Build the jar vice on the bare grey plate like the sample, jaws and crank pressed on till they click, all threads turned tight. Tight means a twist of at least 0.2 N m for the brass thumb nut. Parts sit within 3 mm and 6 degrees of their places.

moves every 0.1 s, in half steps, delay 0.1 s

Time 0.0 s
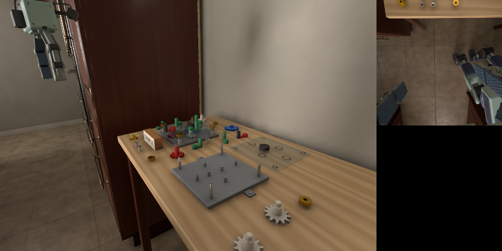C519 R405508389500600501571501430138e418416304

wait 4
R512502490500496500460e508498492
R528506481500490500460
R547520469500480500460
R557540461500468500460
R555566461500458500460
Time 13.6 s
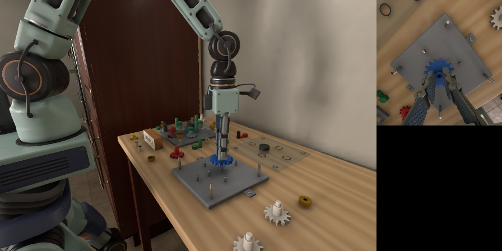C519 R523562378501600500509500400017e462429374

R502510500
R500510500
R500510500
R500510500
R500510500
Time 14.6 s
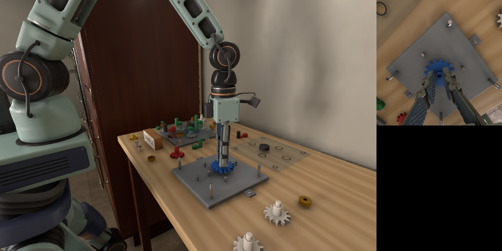C519 R524568378501600500509500400017e465432375

R500510500
R500510500
R500510500
R500506500
hold
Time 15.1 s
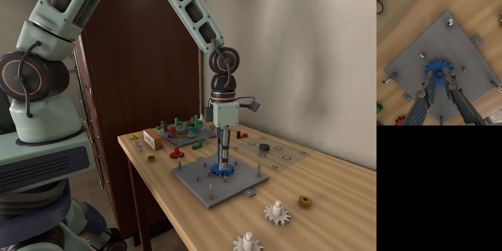C519 R524571378501600500509500400017e467433375

hold
R500500500500500500512
hold
hold
hold
hold
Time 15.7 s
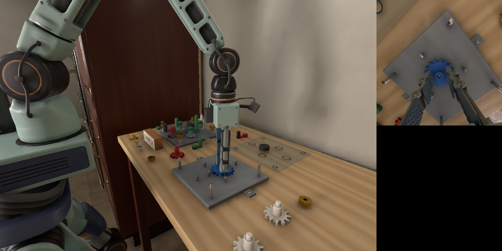C519 R524571378501600500509500400029e467433375

hold
R500484500500500500517
R496466504500496500500
R473452523500490500500
R449452545500482500500
R428464566500476500500
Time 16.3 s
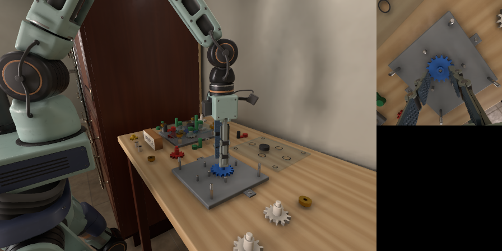C519 R521565380501600500513500401047e462430375

R412482578500470502500
R406496584500464502500
R406500584500460502500
R404500586500458502500
R406500584500456500500
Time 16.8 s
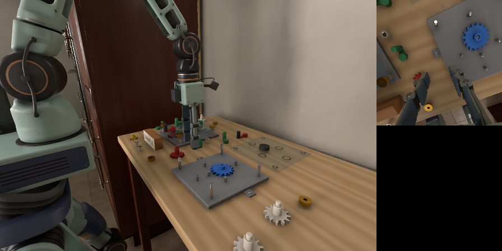C519 R498560401501600500542500409046e446422380

R406500584500454502500
R408500584500456502500
R406500586500456502500
R404500586502456502500
R404500584502458502500
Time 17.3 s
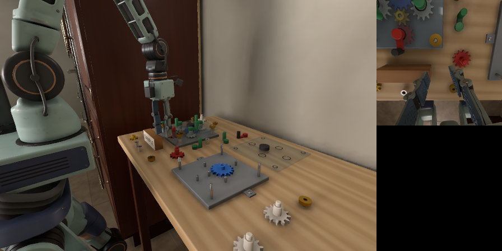C519 R472560424502600500575498434046e436419385

R408500584500460502500
R408500586500462502500
R410502584502468502500
R418506572502476502500
R435512558502482502500
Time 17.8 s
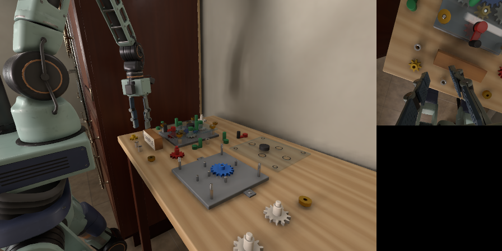C519 R446560447501600500594499466046e431421394

R463518535502488502500
R484522516
R496514504500498500500
hold
hold
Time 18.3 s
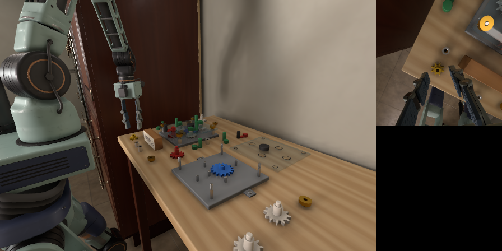C519 R436564455501600500597499475046e431424403

hold
hold
R496514500500500500488e510506506
R492528498e512512518
R494536498
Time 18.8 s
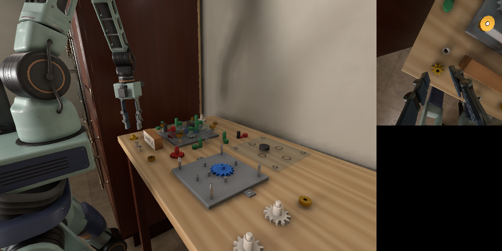C519 R436565455501600500597499475044e432424403

R496536500
R500532500
R500522500
R500512498
hold
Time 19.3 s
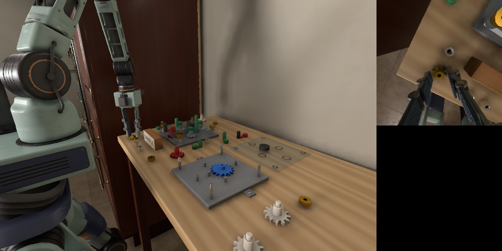C519 R435574455501600500597499475034e434428410

R500500500
R500500502500500500475
hold
R500500500
hold
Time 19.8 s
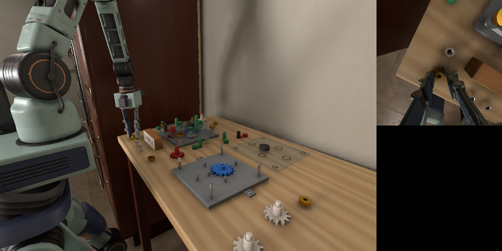C519 R435574455501600500597499475021e434429410

hold
hold
hold
hold
R500484500500502500500
R500464500500504500500
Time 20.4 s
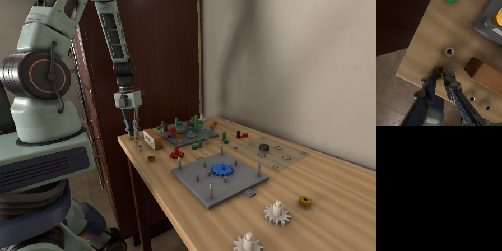C519 R435574455501600500597499475017e434429410

R506442492500508500500
R516430482500514500500
R539438459500520500500
R557456437500526500500
R561478437500524500500
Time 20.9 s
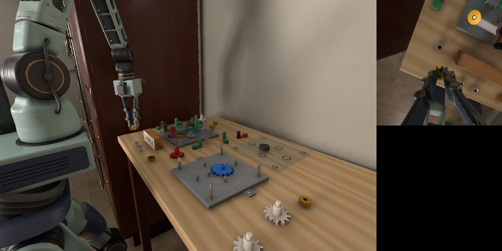C519 R439559450501600500594499465017e430421396

R559492445500522500500
R571498448498528500500
R587500442498534500500
R594500432500538500500
R592500422500542498500
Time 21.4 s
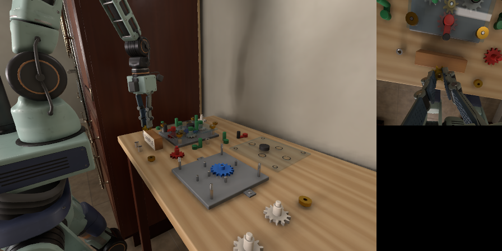C519 R459556434500600500581500442017e431418386

R588500412500544498500
R578500408498542498500
R570500402498542498500
R560500403498540498500
R548500417500532498500
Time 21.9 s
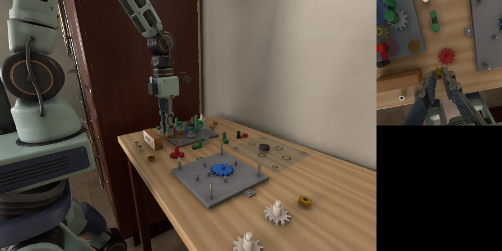C519 R482556411501600501552500415017e435418379

R542500431498528500500
R554500429498528500500
R570502422498530500500
R580504414500532500500
R580508416500530498500
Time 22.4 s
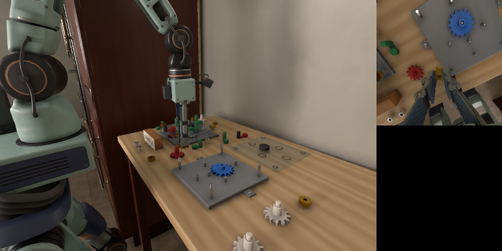C519 R497556389501600500525500403017e442420375

R566520428498524498500
R549532447498516498500
R529534471500510498500
R510528488
R502514500498502498500
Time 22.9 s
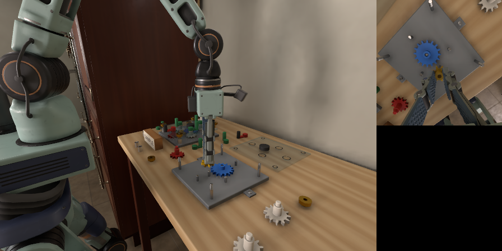C519 R513562372501600501505501400017e456426372

R498504502
R498500502500500500500
R500500500
hold
hold
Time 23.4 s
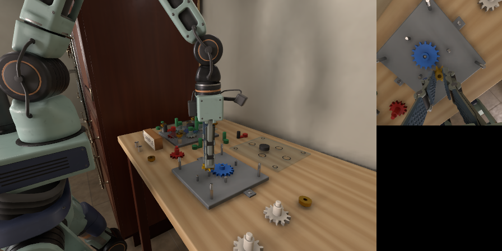C519 R513564372501600500504500400017e457426372

R500502500500502500500
R502506500502504500500
R502510500
R502510500
R500510500
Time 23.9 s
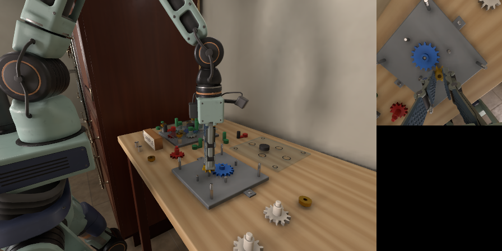C519 R513566372501600501502501400017e458427372

R498510500
R498512500
R500512500
R500510500
R500510500
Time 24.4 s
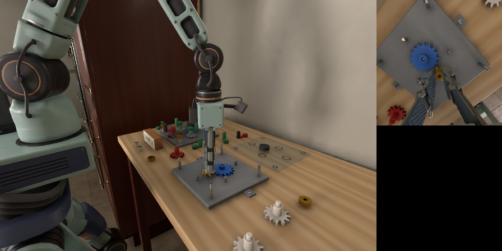C519 R513569372501600501502501400017e460428372

R500510500
R500510500
R500506500
hold
hold
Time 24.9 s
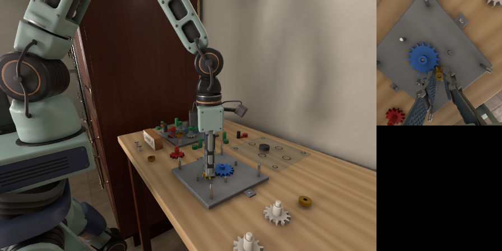C519 R513571372501600501502501400017e462429372

R500502500500500500512
hold
hold
hold
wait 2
R500484500500498500517
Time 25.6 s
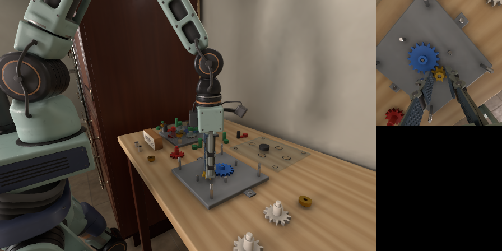C519 R513571372501600501502501400029e462430372

R496466506500496500500
R481456528500488500500
R465456553498480500500
R446470581498470500500
R434486596500462500500
